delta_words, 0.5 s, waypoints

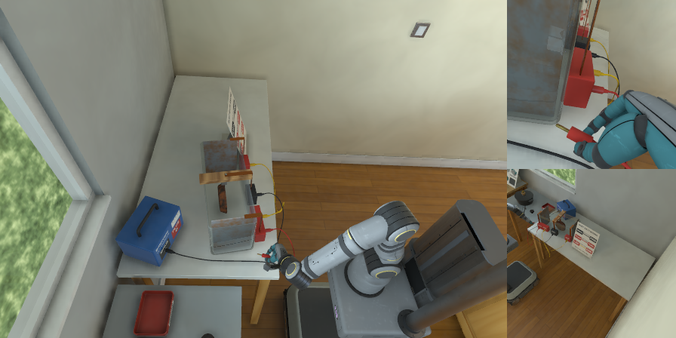R 118 1008 448, -46 88 11, 23 0 97, 2, tips 13 30 104, 13 50 105, 5 38 52. Base. Camera 1906, 5 76 65, 100 -7 0

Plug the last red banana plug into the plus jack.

R left 1 close 1t503520492i504480491m500500500 B602515500
